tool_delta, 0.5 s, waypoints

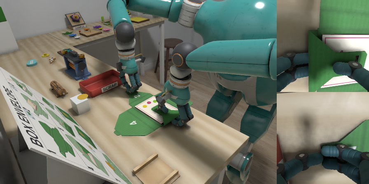R -65 424 702, -2 100 2, 64 3 -77, 0, tips 0 -9 129, 12 6 130, -12 7 130. L 76 432 523, -14 98 14, -62 -20 76, 31, tips 0 24 126, 12 -25 130, -12 -25 131. Base. Camera 436, -4 53 85, 100 7 0

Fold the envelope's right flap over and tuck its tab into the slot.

R499528461524500500500t500502499i500499499m500498499 L499498505501500500497t500500502i500504499m500503499 B500500500
